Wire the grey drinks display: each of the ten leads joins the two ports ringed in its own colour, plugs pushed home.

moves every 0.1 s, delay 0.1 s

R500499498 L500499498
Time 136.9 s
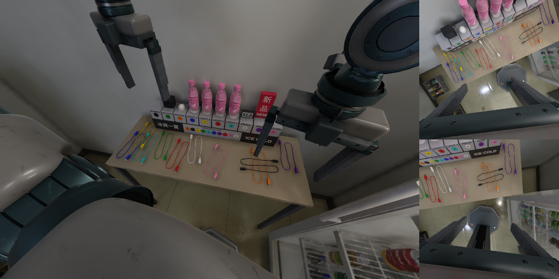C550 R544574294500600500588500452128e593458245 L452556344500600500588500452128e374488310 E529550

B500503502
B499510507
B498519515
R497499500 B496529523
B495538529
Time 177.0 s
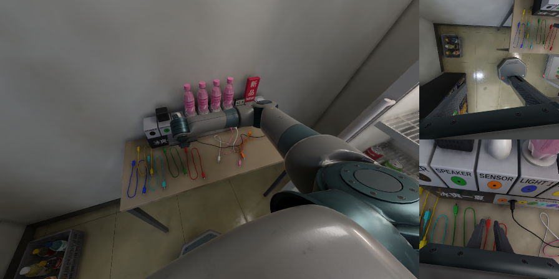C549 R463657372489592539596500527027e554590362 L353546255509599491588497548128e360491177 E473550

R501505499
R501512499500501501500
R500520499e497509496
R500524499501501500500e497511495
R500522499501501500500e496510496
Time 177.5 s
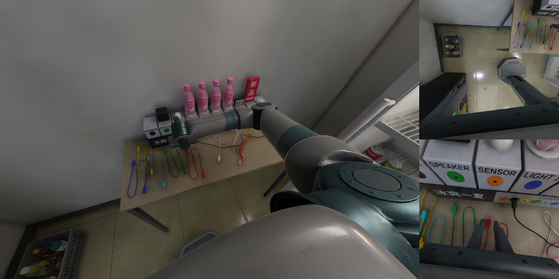C549 R463661372489591539597500526027e553592361 L353546255509599491588497548128e360491177 E473550

R501518499
R502510499
R502505499
hold
hold
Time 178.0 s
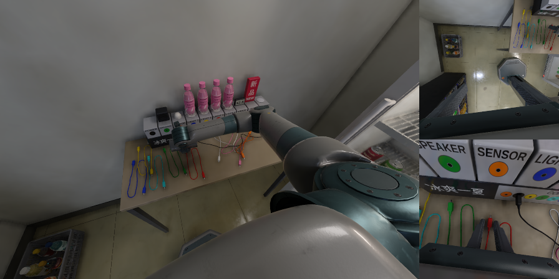C549 R462667372490591540597500525027e553595360 L353546255509599491588497548128e360491177 E473550

hold
R501499500500500500473
hold
hold
hold
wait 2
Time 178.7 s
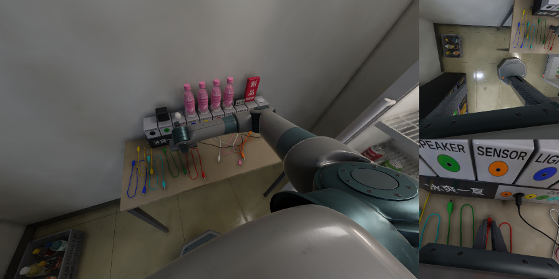C549 R462667372490591540597500525012e553595360 L353546255509599491588497548128e360491177 E473550

R502488500
R502475500
R503455500
R504441500e501469512
R506431501e502463514
R508428502e504460514
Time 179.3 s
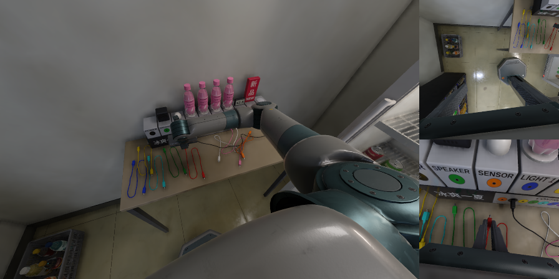C549 R463655372490591540597500525012e553590362 L353546255509599491588497548128e360491177 E473550

R518431506e513463511
R530439512499499500500e528464508
R545457519e545472502
R557476524500498500500e561479496
R564495527
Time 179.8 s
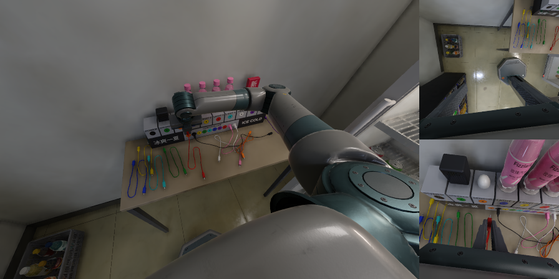C549 R471629376489591539597500526012e562575366 L353546255509599491588497548128e360491177 E473550

R567507528500498500500
R567515528
R566517528500498500500
R566520528
R565522529501498500500e558493472
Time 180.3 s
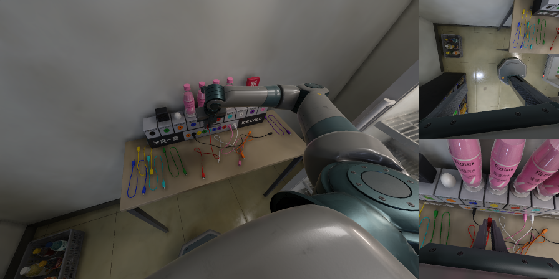C549 R497632387488592538596500529012e590572360 L353546255509599491588497548128e359491177 E473550

R561528529
R555534529
R542543526500499500500
R529547522
R516542516
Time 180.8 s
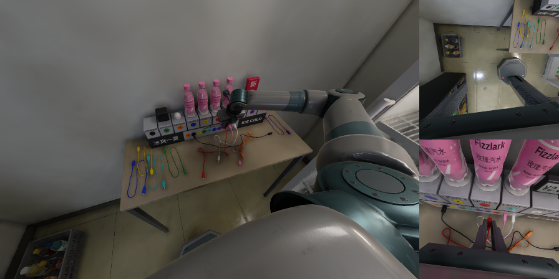C549 R520644400487591538595500531012e610571349 L353546255509599491588497548128e359491178 E473550

R507532511
R502520505
R501510502
R501504500
hold
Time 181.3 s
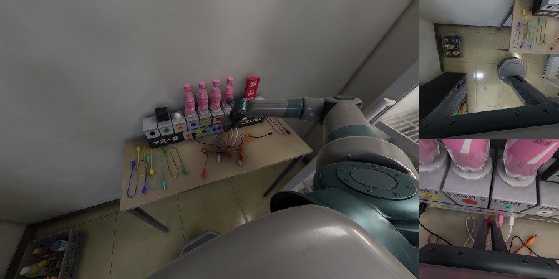C549 R524657404487591538595500531012e610576348 L353546255508599491588497548128e359491177 E473550

hold
hold
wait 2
R499499499
hold
hold
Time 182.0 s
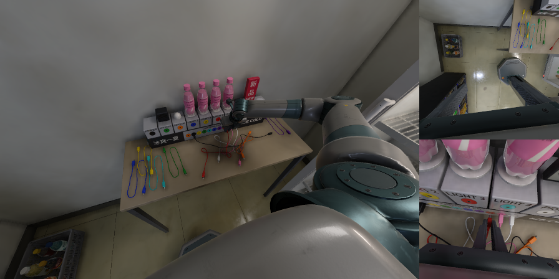C549 R524658405487591539595500531012e610576348 L353546255509599491588497548128e359491177 E473550

hold
R500499500
R499498501
R499498503
R498499505
R498499507
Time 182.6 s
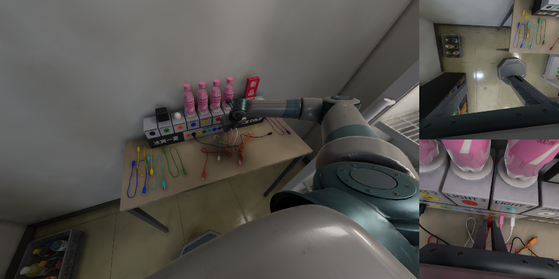C549 R524657405487591539595500531012e609576348 L353546255508599491588497548128e359491177 E473550

R497499508
R496498510
R496498513
R496498513
R496499512e495498504
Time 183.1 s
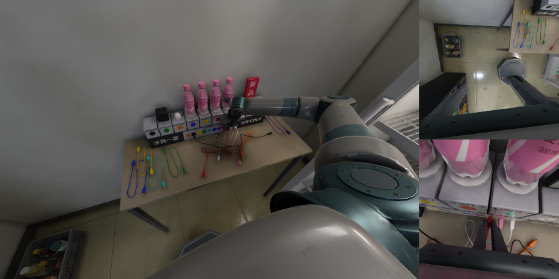C549 R522658408488592537595500531012e607576350 L353546255508599491588497548128e359491178 E473550

hold
hold
hold
hold
R499499503
R501499499
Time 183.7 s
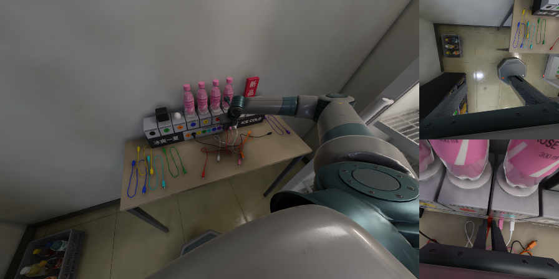C549 R522658409488592536595500531012e606576352 L353546256508599491588497548128e359491179 E473550

R501499498
hold
hold
hold
hold
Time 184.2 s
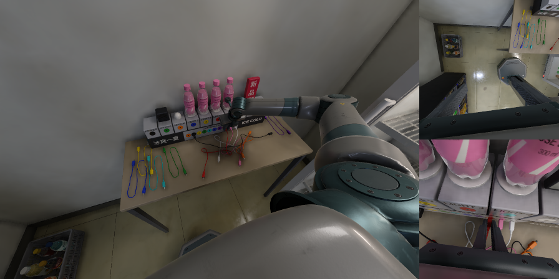C549 R523658408488592538595500531012e608575349 L353546255508599491588497548128e359491177 E473550

hold
R500498499500499500515
hold
hold
hold
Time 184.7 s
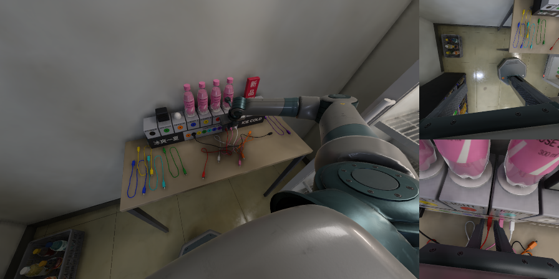C549 R523657408487591538595500532027e608575350 L353546255509599491588497548128e359491177 E473550

R502495497
R504486492
R512478488500505500500
R524473487500512500500
R535476490500518500500
R542482495500522500500
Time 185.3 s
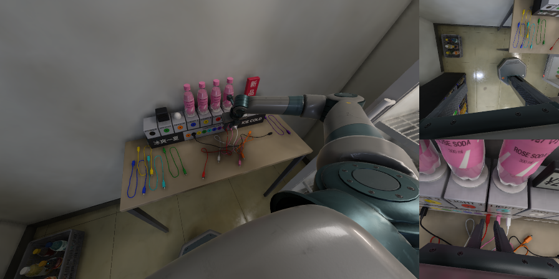C549 R526652405489591539596500527027e611573348 L353546255509599491588497548128e359491177 E473550

R543489499500524500500
R543494501500525500500
R543496503500525500500
R542497504500524500500
R543499504500524499500
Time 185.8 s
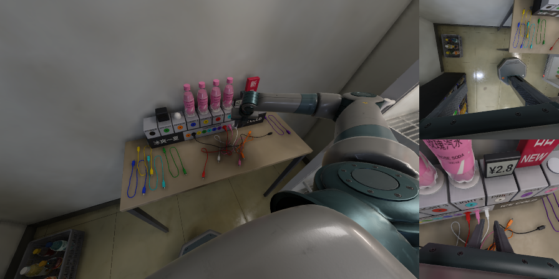C549 R541647405501591541600500498027e618570343 L353546255509599491588497548128e359491178 E473550

R543503503500525499500e507495495
R539510503500523500500
R533518503500519500500
R524523502500514500500
R514523501
